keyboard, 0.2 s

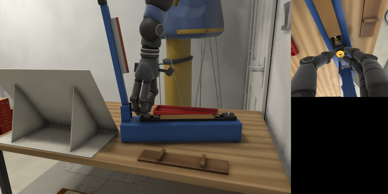R -11 246 738, -12 99 5, -44 -1 -90, 24, tips 0 -24 176, 15 22 178, -15 22 178. Base. Camera 356, -1 27 96, 100 4 0

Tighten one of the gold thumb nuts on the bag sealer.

> z2 thumb 0 -1 0
